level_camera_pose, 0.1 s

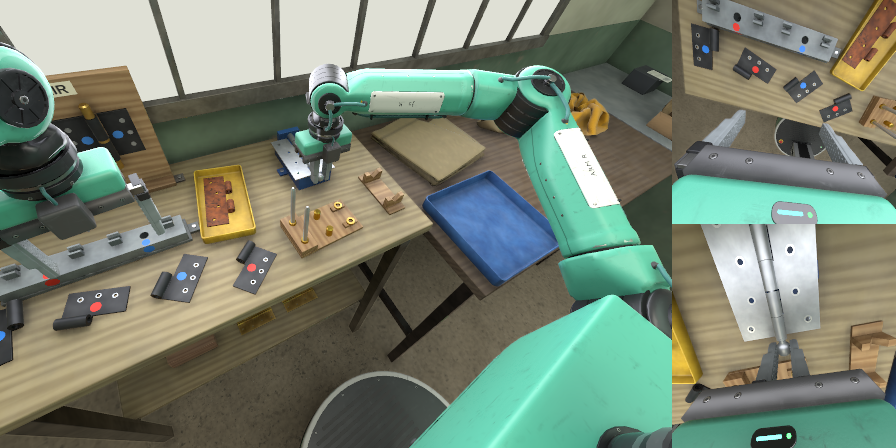R 24 501 512, 0 100 0, 87 0 50, 18. L -249 356 208, 0 100 0, 81 0 59, 110. Base. Camera 552, 10 80 60, 99 -12 0
R506625378500600500587500550018 L438589302500600500581500559110 B500500500

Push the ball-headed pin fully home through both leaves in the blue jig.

R506625378500600500586500550036
